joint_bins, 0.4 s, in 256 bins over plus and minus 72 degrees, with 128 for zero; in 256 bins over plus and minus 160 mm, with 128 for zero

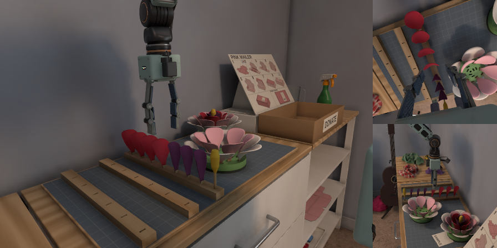R joints -6 42 -14 91 12 49 -10, 575 -39 948, 0 0 -100, -6 -100 0, 66. Torso joints 416. Base. Camera 75 369 1108, 69 -68 -25, -71 -70 -3

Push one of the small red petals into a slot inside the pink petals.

127 130 129 125 127 129 127 122 128 128 128 128
